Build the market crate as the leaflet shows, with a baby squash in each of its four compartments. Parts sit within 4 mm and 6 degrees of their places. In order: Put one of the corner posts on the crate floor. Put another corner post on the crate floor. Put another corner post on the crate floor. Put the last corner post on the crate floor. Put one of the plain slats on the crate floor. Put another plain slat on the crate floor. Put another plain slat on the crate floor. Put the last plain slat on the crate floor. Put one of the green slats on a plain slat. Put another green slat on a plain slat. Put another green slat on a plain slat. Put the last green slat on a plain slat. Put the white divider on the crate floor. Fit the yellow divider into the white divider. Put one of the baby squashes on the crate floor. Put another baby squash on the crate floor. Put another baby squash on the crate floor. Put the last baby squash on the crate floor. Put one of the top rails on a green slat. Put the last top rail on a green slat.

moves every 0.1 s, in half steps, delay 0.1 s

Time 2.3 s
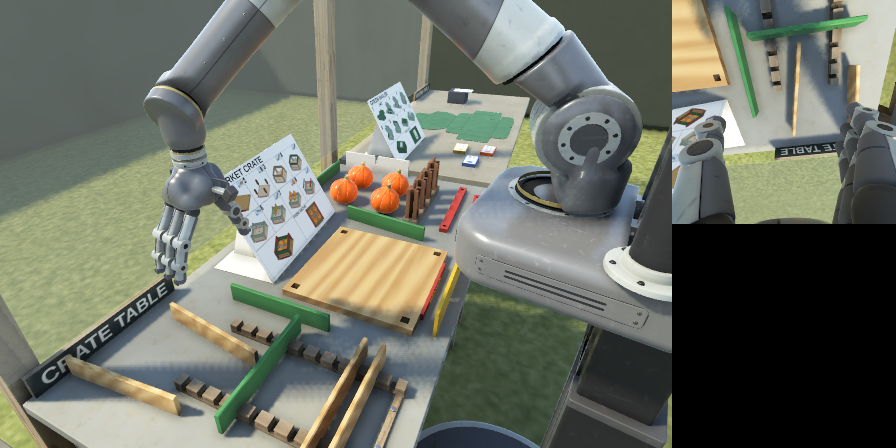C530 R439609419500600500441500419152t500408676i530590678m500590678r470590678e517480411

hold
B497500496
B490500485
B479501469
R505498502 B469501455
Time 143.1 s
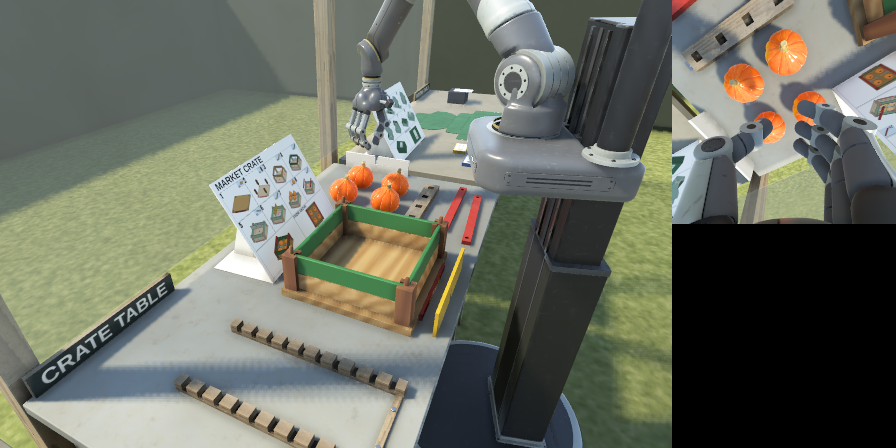C530 R533613591498600498419497442030t500472676i530525678m500525678r470526678e571476531

R552506619504466498500
R548510617505466497500
R547518613505466497500
R546526607504468498500
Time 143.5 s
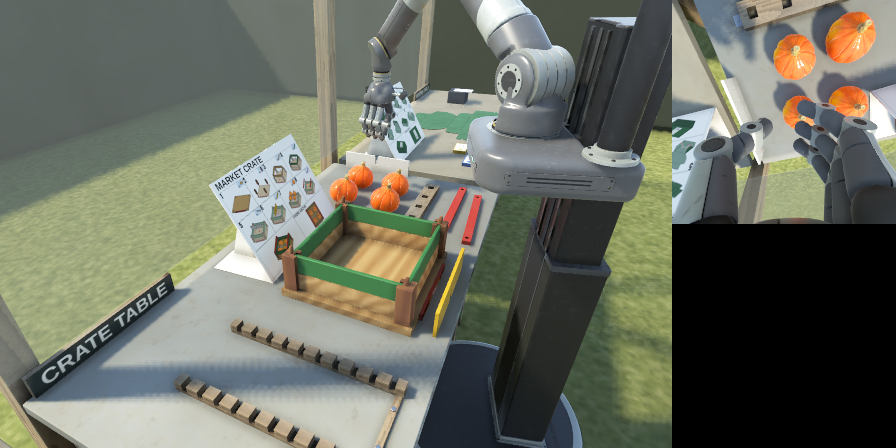C530 R544615618501600500437500422030t500472676i530525678m500525678r470526678e577488545

R544540599504472498500
R540554590504476500500
R528568571504482500500
R520582550504488500500
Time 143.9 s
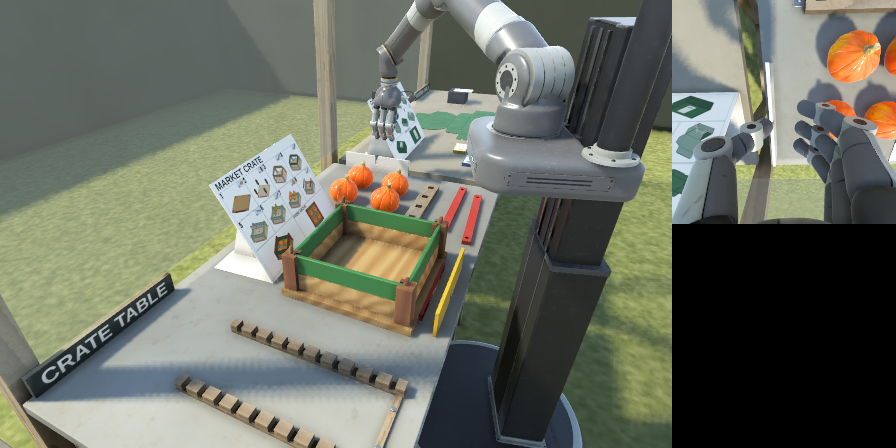C530 R552626637501600501452501412030t500472676i530525678m500525678r470526678e581508557

R511580530503492501500
R502566513
R499544503
R497522499
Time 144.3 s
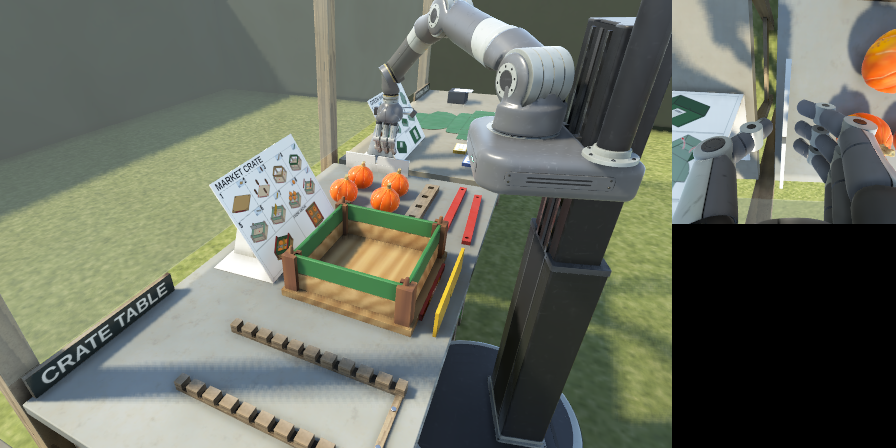C530 R554641642501600501456501410030t500472676i530525678m500525678r470526678e581521561

R497506499
R499502498502500499500
hold
hold
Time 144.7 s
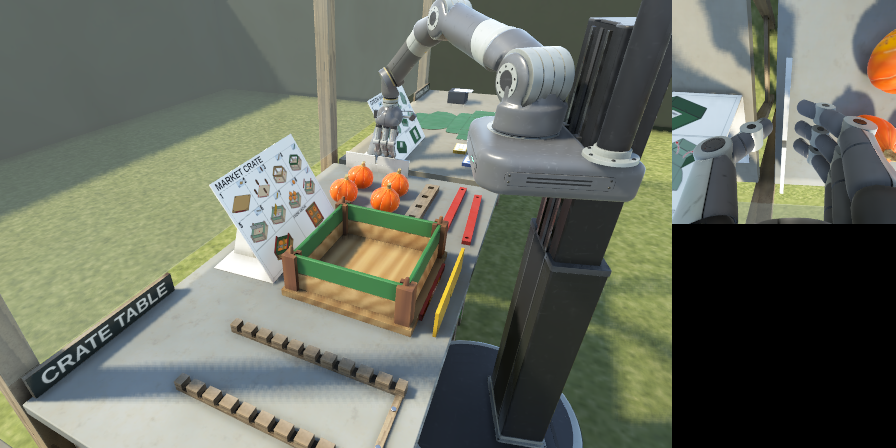C530 R554642642501600502456503410030t500472676i530525678m500525678r470526678e581521561

R499502498t500502500i500498500m500499500r500499500
R498514496t500506500i500494500m500495500r500495500
R498528496
R499538498t500506500i500494500m500495500r500495500
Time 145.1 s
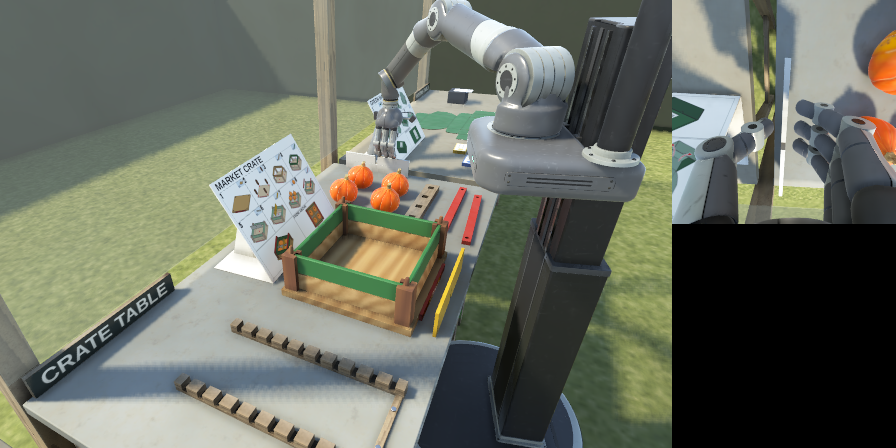C530 R554645641501600502456502410023t500476676i530521678m500522678r470522678e581523561

R499540498t500506500i500494500m500495500r500495500
R499530498t500506500i500494500m500495500r500495500
Rt500506500i500494500m500495500r500495500
R500502500t500506500i500494500m500495500r500495500
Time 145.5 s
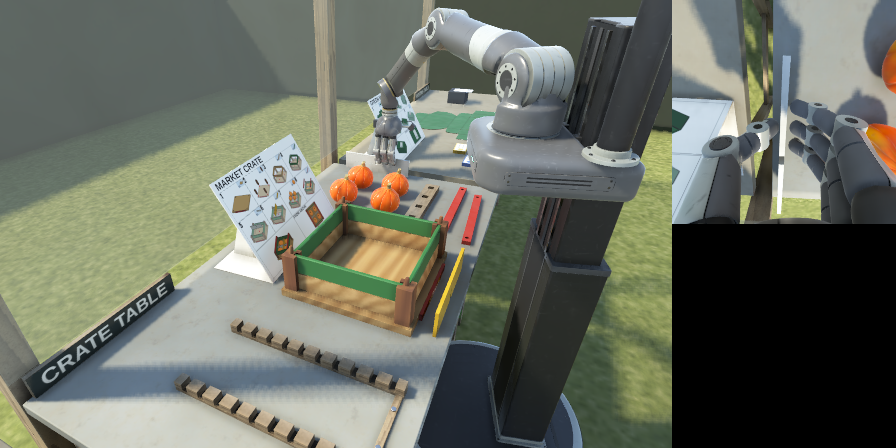C530 R553651641501600502455502411011t500482676i530515679m500516678r470517678e580528562

Rt500506500i500494500m500495500r500495500
Rt500501500i500497500m500495500r500495500
Ri500499499m500494500r500495500
Rt500508497i500495498m500497499r500497499
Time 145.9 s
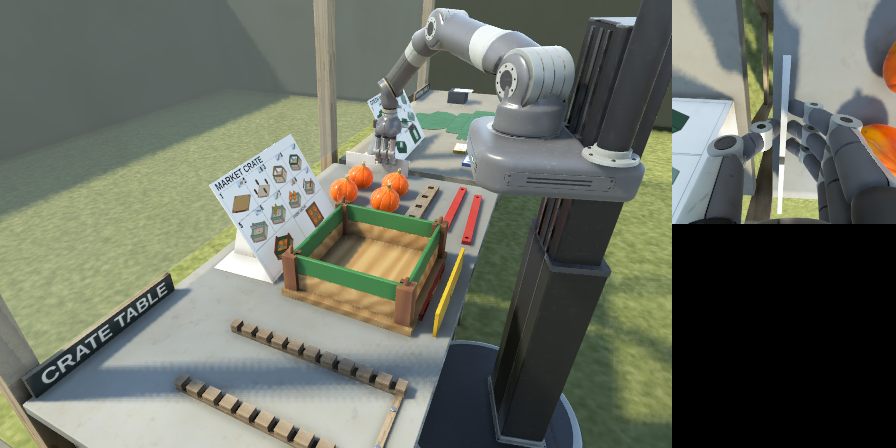C530 R554651641501600502455503411005t500484677i530512679m500512679r470513679e580527562

Rt500519492i500490496m500493497r500493497
Rt500529485i500485494m500488494r500489494
Rt500529484i500484493m500486493r500486493
R500496500i500483493m500485493
